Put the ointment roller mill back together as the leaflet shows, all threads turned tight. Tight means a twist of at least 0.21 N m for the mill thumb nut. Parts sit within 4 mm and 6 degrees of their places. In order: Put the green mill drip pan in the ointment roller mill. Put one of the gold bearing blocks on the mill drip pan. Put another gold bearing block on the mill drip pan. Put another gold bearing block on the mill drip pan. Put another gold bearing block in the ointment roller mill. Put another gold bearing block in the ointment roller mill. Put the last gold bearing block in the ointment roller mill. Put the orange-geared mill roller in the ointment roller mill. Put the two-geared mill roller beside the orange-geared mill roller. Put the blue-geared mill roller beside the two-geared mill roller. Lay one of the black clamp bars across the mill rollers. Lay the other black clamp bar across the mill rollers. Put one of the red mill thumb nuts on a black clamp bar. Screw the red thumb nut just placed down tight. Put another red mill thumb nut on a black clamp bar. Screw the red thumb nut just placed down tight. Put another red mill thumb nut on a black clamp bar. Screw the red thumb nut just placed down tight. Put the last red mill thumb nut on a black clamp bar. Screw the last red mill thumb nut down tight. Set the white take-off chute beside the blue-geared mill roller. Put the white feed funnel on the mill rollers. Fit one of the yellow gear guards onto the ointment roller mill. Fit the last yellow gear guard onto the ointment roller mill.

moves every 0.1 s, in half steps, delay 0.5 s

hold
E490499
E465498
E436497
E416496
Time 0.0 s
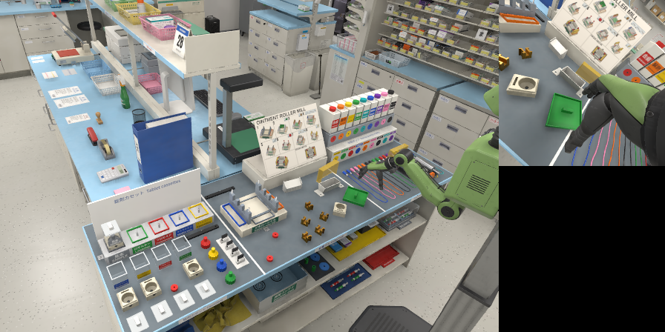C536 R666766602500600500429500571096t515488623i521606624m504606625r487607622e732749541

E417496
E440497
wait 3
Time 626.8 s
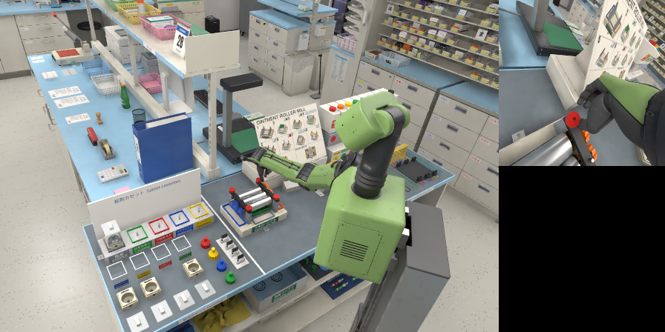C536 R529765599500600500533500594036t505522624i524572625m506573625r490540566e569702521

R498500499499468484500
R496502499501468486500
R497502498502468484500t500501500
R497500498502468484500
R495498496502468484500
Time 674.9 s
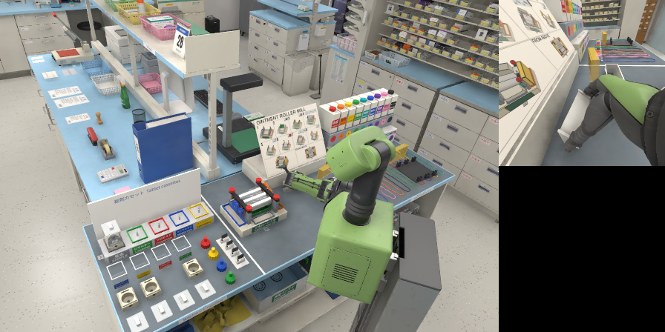C536 R575788622474581553590500544096t515489623i521600625m504600625r488593622e593718524

R501456498e497456500
R501462498e493458500
R501478498t499525504i500486502e493474500
hold
hold
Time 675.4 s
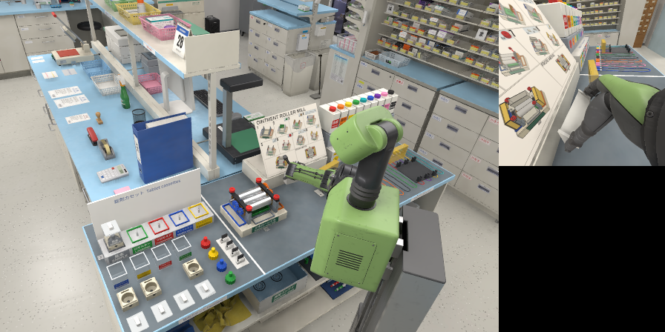C536 R575774622475580554590499543096t515489623i521600625m504600625r488593622e594705524

hold
hold
R496498495500502500500
R488498476500506503500
R476498455500512503500
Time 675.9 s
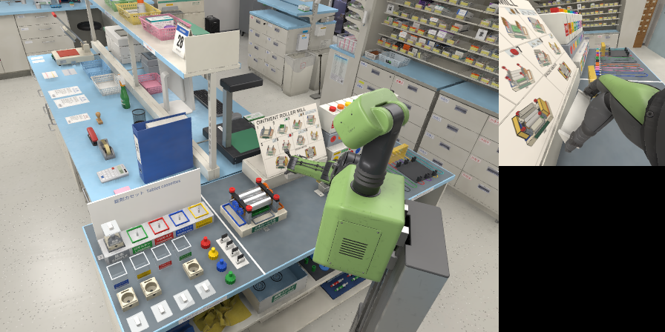C536 R575768622474581553590500544096t514489623i521600625m504600625r488593622e593699524

R469488427502516501500
R468472409504518498500
R475458399505516496500t501525505i500487502
R480450399506512495500
R486450398505506494500
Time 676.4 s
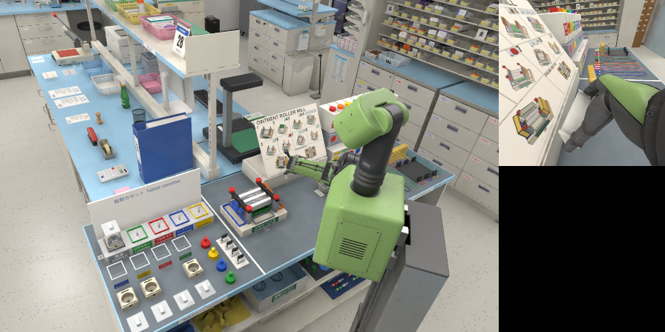C536 R574768619475580555591500541096t514489623i521600625m504600625r488593622e595700522

R489452397504502495500
R487458396
R486466398499496502500t502525505m500490501
R485476409498494503500
R485484429496496505500
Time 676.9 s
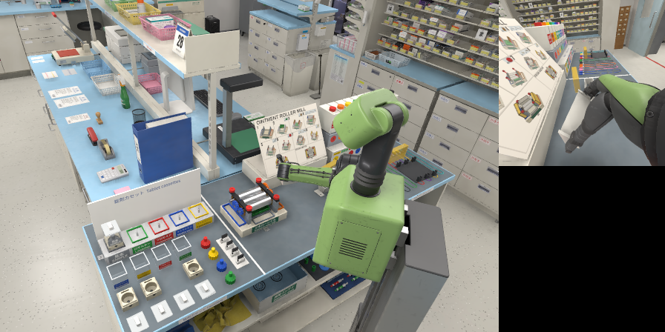C536 R568760597485578560596497529096t514488623i521600625m504600625r488593622e606701519

R488494459496498505500
hold
hold
hold
B499500501
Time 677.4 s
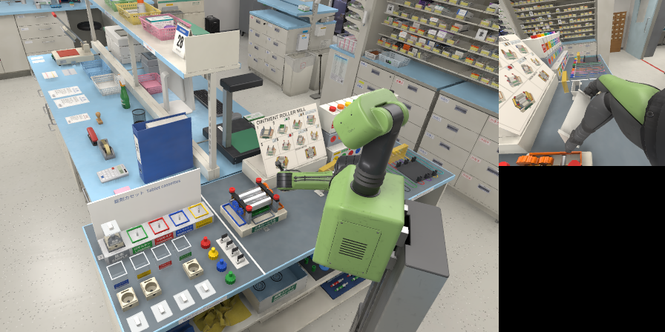C536 R564749569484578561595496530096t515489623i521601625m504601625r488593622e617700515

B496500510
B490500527
R498498499 B484499546
B479499560
R500496497 B477499565
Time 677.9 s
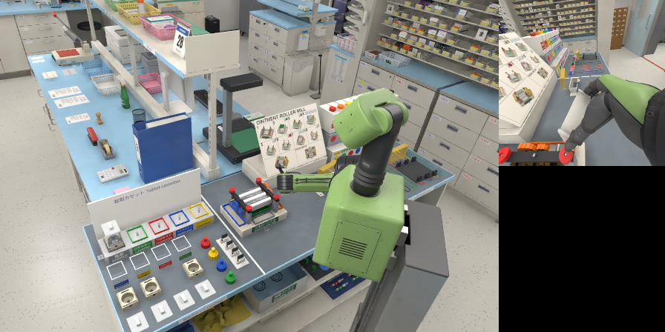C536 R563749566482578560595498531096t515489623i521601625m504601625r488593622e617701515

B477499563
B480499556
B485499542
B493500521
hold
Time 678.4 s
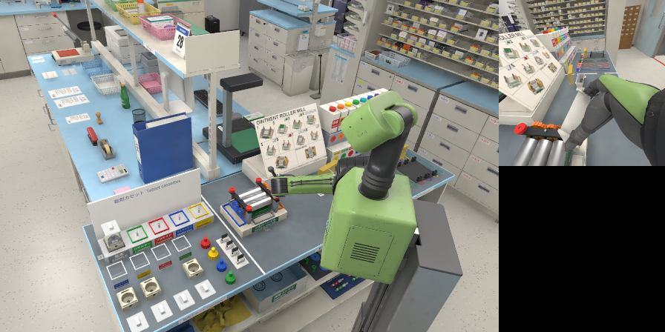C536 R549749559474578557590498543096t515489623i521601625m504601625r488593622e608701516

R500502500
hold
hold
hold
hold
